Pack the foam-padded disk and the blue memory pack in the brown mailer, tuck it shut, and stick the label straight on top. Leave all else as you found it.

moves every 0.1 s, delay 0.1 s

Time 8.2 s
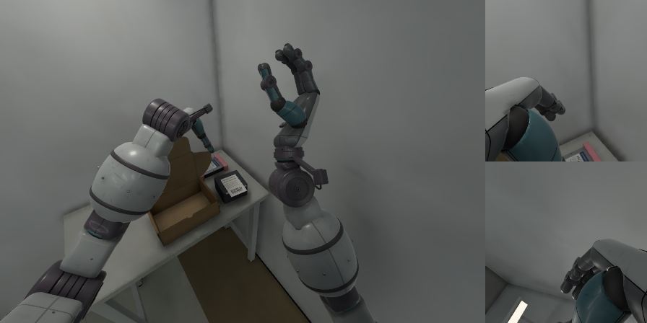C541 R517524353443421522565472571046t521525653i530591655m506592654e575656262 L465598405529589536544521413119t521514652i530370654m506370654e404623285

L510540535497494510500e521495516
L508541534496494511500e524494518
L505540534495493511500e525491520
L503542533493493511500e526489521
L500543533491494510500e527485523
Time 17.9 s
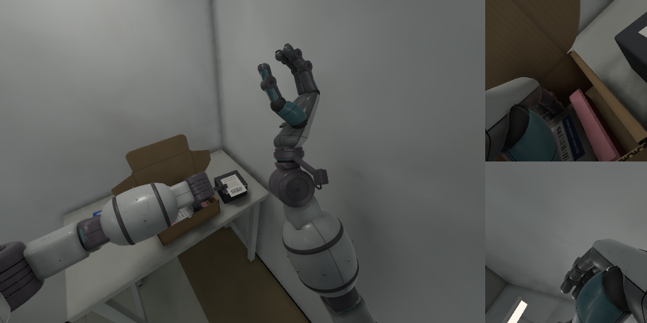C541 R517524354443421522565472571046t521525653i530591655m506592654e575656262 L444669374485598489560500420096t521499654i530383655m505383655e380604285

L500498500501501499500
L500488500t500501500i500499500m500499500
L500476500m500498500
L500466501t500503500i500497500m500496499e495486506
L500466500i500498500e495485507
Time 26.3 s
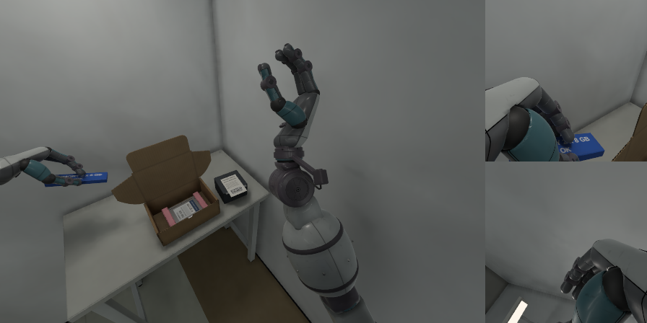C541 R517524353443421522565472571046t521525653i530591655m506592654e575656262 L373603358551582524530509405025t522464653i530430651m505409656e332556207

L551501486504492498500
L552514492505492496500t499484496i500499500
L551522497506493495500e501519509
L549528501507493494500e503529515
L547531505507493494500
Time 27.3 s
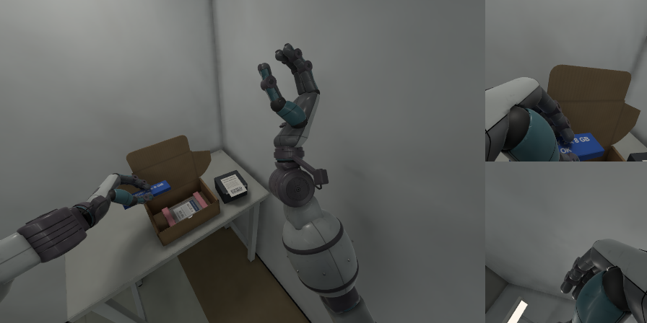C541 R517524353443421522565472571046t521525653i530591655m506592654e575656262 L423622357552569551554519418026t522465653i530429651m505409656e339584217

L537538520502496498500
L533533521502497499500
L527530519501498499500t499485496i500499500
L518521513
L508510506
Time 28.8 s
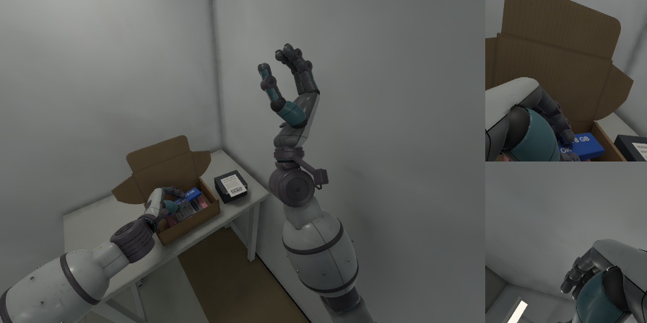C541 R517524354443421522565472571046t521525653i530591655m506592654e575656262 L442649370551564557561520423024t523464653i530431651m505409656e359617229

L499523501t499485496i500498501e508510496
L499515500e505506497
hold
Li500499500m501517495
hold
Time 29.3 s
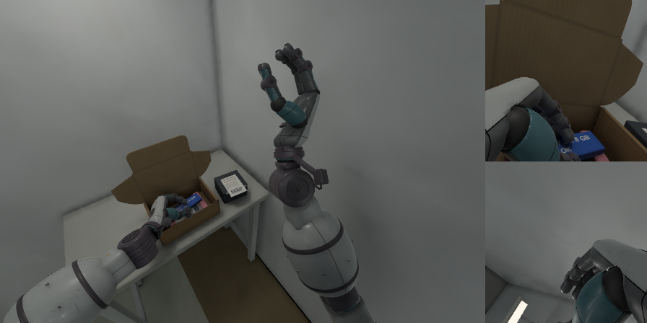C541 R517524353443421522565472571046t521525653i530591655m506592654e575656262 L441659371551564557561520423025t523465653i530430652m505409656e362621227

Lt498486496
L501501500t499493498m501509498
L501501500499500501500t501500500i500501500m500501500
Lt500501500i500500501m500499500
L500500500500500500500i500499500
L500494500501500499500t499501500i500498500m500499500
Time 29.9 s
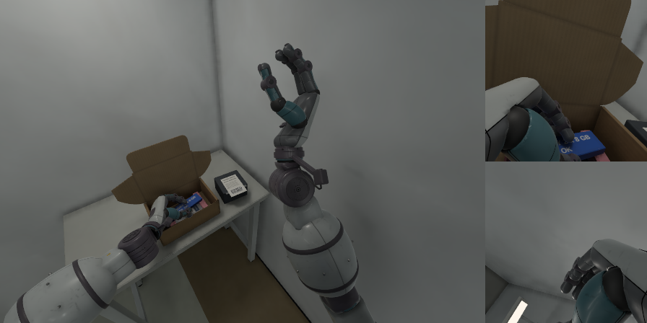C541 R517524353443421522565472571046t521525653i530591655m506592654e575656262 L441659371550565557561520423028t524467653i530429652m505408656e362621228

L500483500i500498500
L501473500t499505500i500494501m500496500
L502469498t499509500i500485502m500494499e489485506
L504469494500498500500t499512500i500481502m500492498
L505469491501493499500t499510500i500482502
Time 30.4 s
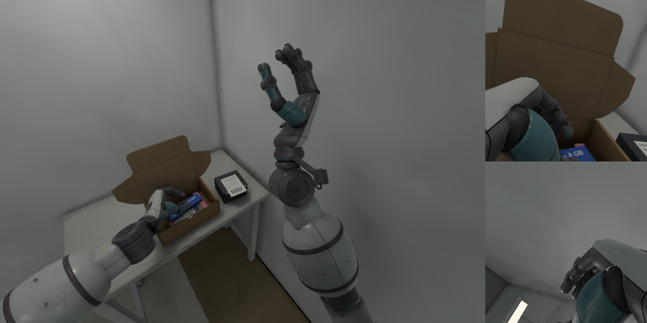C541 R517524353443421522565472571046t521525653i530591655m506592654e575656262 L442647370550564558561521424042t522473653i530418653m505403656e359618229

L505472488501488498500i500489501m500497499
L503472487502484498500m500501500e514517501
L499470488501482498500i500498500
L493470488500481497500i500499500m500503500
L487467489499481496500i500499500
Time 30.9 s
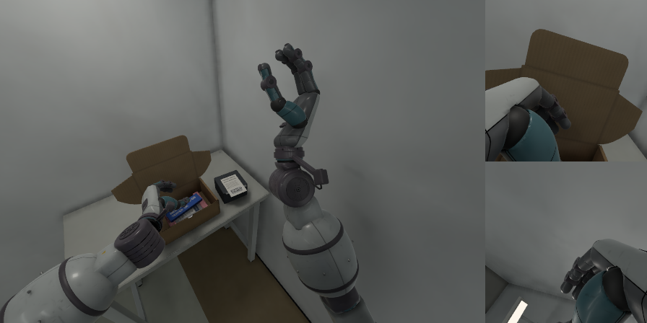C541 R517524353443421522565472571046t521525653i530591655m506592654e575656262 L442631364537561570579519442059t521481653i530404655m505400655e363622229

L480465489497482496500e509506513
L471463490496484496500e500496514
L464464491495486496500e493489510
L457469492494490496500e484482502
L451474494494494496500e475474492
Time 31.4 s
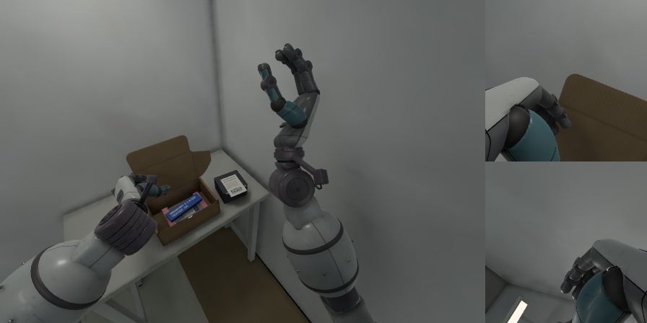C541 R517524354443421522565472571046t521525653i530591655m506592654e575656262 L427613359521563575594509466059t521481653i530403655m505402654e366624233

L448484495494498497500e469469480
L446492497496501498500e467464470
L446503499497502498500e469463463
L448513501498502499500e474466463
L455520502499501499500
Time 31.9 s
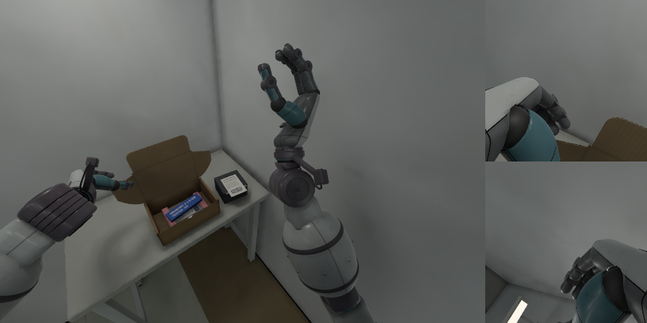C541 R517524354443421521565472571046t521525653i530591655m506592654e575656262 L399609357524568569594501467059t521481653i530403655m505402654e350607222

L465525503
L477520502
L490510501500499500500
hold
hold
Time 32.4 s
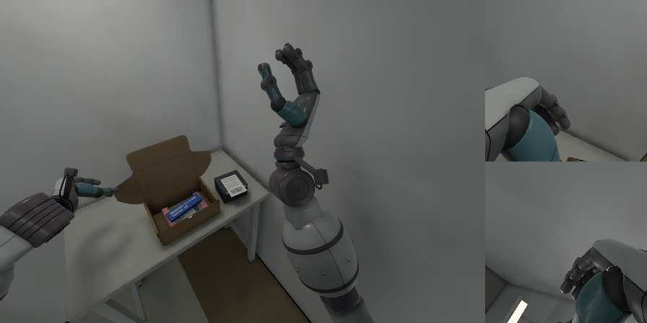C541 R517524353443421522565472571046t521525653i530591655m506592654e575656262 L386617358525568569594500466059t521481653i530403655m505402654e345599211

hold
R499500500
R493500502500499498500
R484501504501496496500
R474502506502494493500e506495514
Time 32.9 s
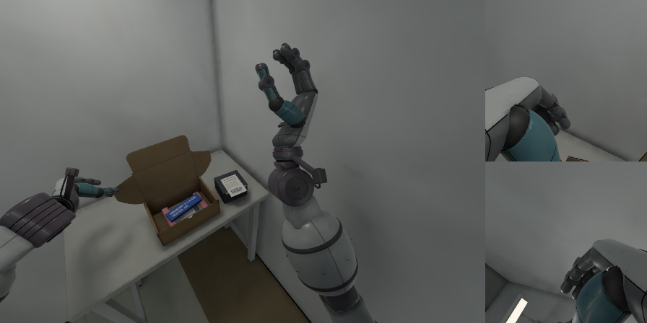C541 R516524354442422521564472571046t521525653i530591655m506592654e575656262 L386617358524568569594500467059t521481653i530403655m505402654e346600211

R463505509502492489500e505493519
R453507512502490486500e506491524
R444513514502488482500e508488528 L499500500
R437519516501487479500e510485532
R434528518499486476500e510482534
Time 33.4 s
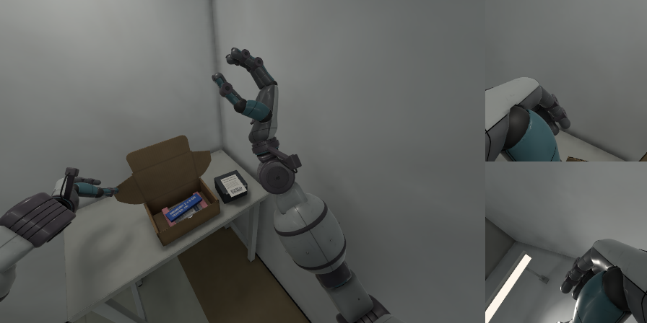C541 R491529359422438506541456580046t521525653i530591655m506592654e578652274 L386617358524568569594500467059t521481653i530403655m505402654e346600211

R433536521498486473500e510480536
R436546525496488470500e509478536
R442555528494489468500e507477535
R451564534491492466500e507476533
R462569538490495466500e508473533
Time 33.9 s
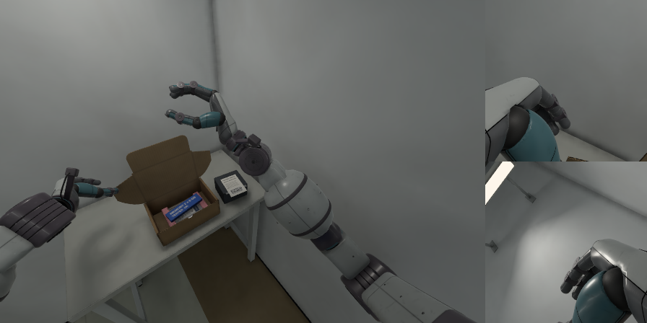C541 R459551369403477489502451587046t521525653i530591655m506592654e584640294 L386617358524568569594500467059t521481653i530403655m505402654e346600211

R476571542490499466500e510471532
R490571546489502467500e511470530
R503567548489505468500e511470528
R502500502500501499500
hold
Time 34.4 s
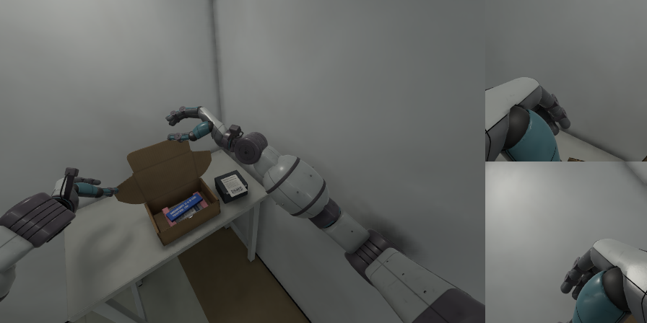C541 R449577383402515486481466592046t521525653i530591655m506592654e589629306 L386617358524568569594500467059t521481653i530403655m505402654e346600211

hold
R499499500500500500500
hold
hold
Re491508494
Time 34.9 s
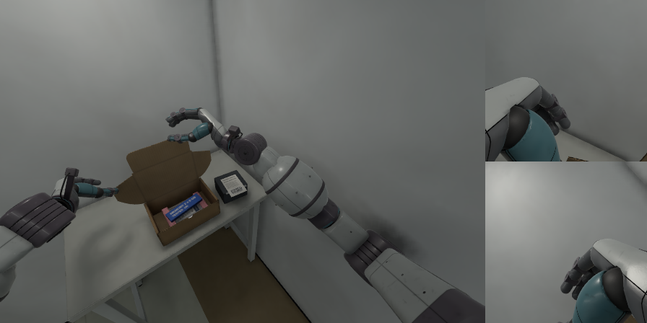C541 R448578384402515485481467593046t521525653i530591655m506592654e588630306 L386617358524568569594500467059t521481653i530403655m505402654e346600211

Re480517488
Re474520485
Re472520484
R500499501e470519484
Re469518484
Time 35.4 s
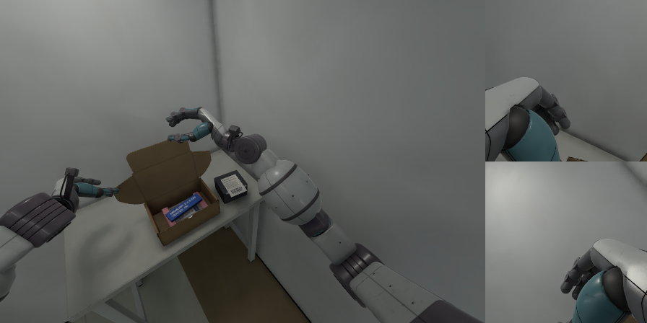C541 R448578383402515485481467592046t521525653i530591655m506592654e578637300 L386617358524568569594500467059t521481653i530403655m505402654e346600211

R501501500e478512488
Re490505494
hold
hold
R503503513501505498500
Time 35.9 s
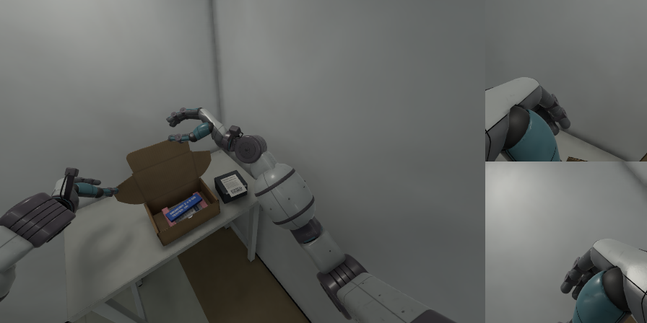C541 R448578384402515485481467592046t521525653i530591655m506592654e569642295 L386617358524568569594500467059t521481653i530403655m505402654e345600211

R506507524502510495500
R509510527503513494500
R510513524502516493500e490506492
R511515521500517491500e496504495
R511515519498516490500e499501499
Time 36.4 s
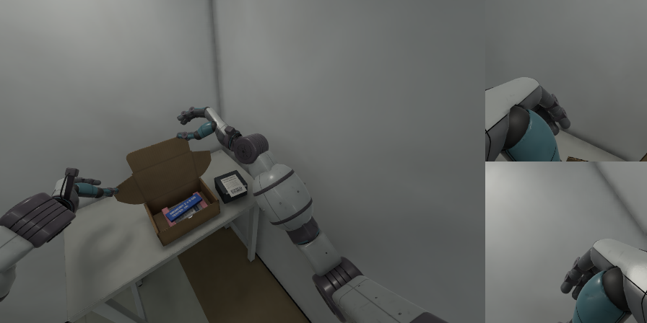C541 R452584396403525506497465594046t521525653i530591655m506592654e566643294 L386617358524568569594500467059t521481653i530403655m505402654e346600211

R511517519495513489500e493500501
R510518518492511488500e495496507
R509519518490508486500e500490515
R509521518488505486500e503486521
R509523518487501486500
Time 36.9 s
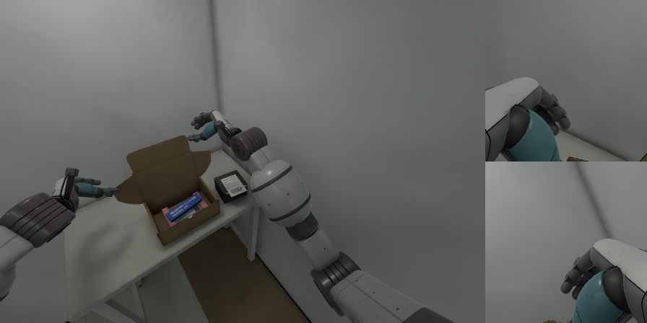C541 R459594406414547519509476597046t521525653i530591655m506592654e565642297 L386617358524568569594500467059t521481653i530403655m505402654e346600211

R510527519487497487500
R512530521488494488500
R513534522489492490500
R513532520492493492500
R512526516496496495500
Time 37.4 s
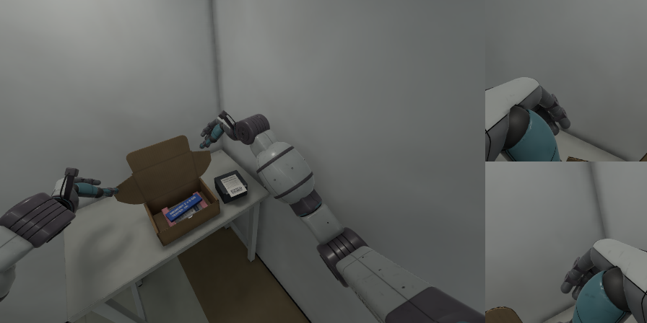C541 R465611416424566500498497600046t521525653i530591655m506592654e570632309 L386617358524568569594500467059t521481653i530403655m505402654e345600211

R508516508
R502505502500500499500
hold
hold
R499509497t500503500i500498500m500498500 L505507504t500498500i500502500m500502500
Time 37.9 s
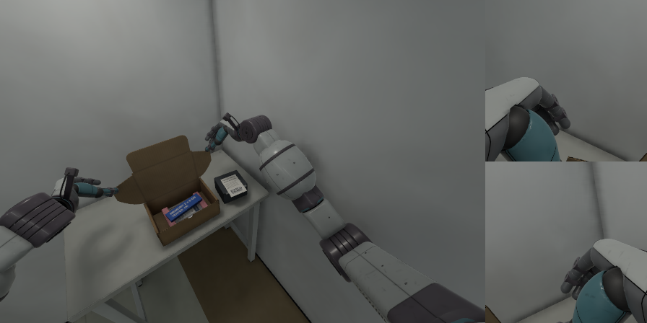C541 R468617419427568497496500600046t521525653i530591655m506592654e572629311 L386617358524568569594500467059t521481653i530403655m505402654e346600211

R498517494499501499500t500506500i500495500m500495500 L510513507t500495500i500505500m500505500
R495521492i500495500 L512516508
R492516491t500505500i500495500m500495500 L512514508t500496500i500505500m500505500
R490515490t500504500i500494500m500495500 L511514507t500496500i500505500m500505500
R490514491t500504500m500495500 L510512506t500496500i500505500m500505500
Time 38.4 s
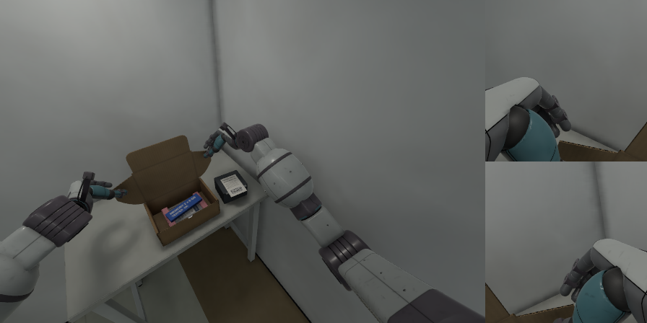C541 R465625415427569497497501600034t522531653i530585655m506586654e572633308 L391624361524569569594500466048t522476653i530409655m505408654e350607214

R494509495t500504500i500494500m500495500 L506507504t500496500i500505500m500505500
Rt500504500i500494500m500495500 Lt500496500i500505500m500505500
Rt500504500i500494500m500495500 Lt500496500i500505500m500505500
Rt500504500i500494500m500495500 Lt500496500i500505500m500505500
Rt500505500i500494500m500495500 Lt499496500i500505500m500505500
